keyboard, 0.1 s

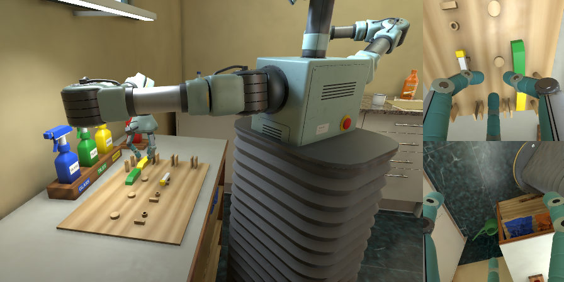R 446 182 1164, 0 100 0, -83 0 -55, 142, tips 0 -82 147, 71 41 147, -71 41 147. L -230 372 820, -1 100 0, -97 -1 -25, 32, tips 0 24 147, 21 -12 147, -21 -12 147. Base. Camera 494, 1 36 93, 100 -2 0

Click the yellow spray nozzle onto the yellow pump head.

L> d17 f12 w4 q1
